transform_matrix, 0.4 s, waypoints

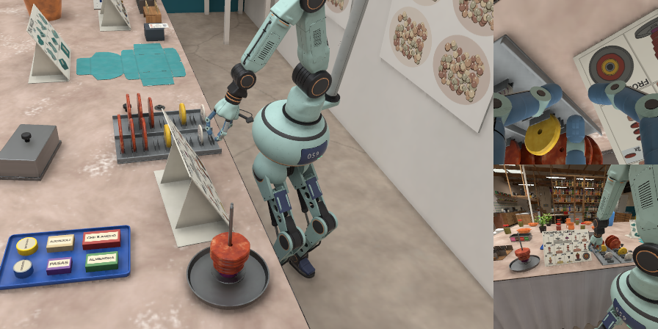R -91 -402 131, -16 -33 -93, 22 -93 29, 28, tips 0 -23 146, 19 11 146, -19 11 146. Base. Camera 1196 -1258 1060, -65 51 -56, 58 81 6
matrix: 0.964 0.215 -0.157 -0.091 0.155 -0.933 -0.325 -0.402 -0.216 0.289 -0.933 0.131; gripper: 0.028; thumb: 0.000 -0.023 0.146; index: 0.019 0.011 0.146; middle: -0.019 0.011 0.146
base: 0.000 0.000 0.000

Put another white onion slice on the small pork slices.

matrix: 0.985 -0.087 -0.149 -0.240 -0.101 -0.991 -0.087 -0.341 -0.140 0.101 -0.985 0.121; gripper: 0.029; index: 0.018 0.011 0.146
